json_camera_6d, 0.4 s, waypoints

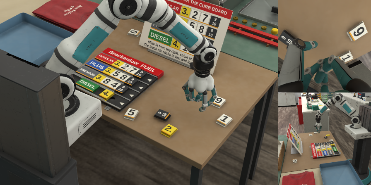R 238 42 1858, -1 77 63, 77 41 -49, 58, tips 0 -45 147, -20 7 93, 19 27 147, -19 27 147, 13 4 121. Base. Camera 1280, 0 -78 -63
{"arm": {"position": [0.238, 0.042, 1.858], "rotation": [0.637, -0.482, 0.601, 0.771, 0.411, -0.487], "gripper": 0.058, "thumb": [0.000, -0.045, 0.147], "index": [-0.020, 0.007, 0.093], "middle": [0.019, 0.027, 0.147], "ring": [-0.019, 0.027, 0.147], "little": [0.013, 0.004, 0.121]}, "base": [0.000, 0.000, 0.000]}

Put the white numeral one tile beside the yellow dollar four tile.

{"arm": {"position": [0.351, 0.084, 1.848], "rotation": [0.653, -0.479, 0.587, 0.758, 0.423, -0.498], "gripper": 0.058, "thumb": [0.000, -0.045, 0.147], "index": [-0.020, 0.006, 0.093], "middle": [0.019, 0.027, 0.147], "ring": [-0.019, 0.027, 0.147], "little": [0.014, 0.005, 0.119]}, "base": [0.000, 0.000, 0.000]}
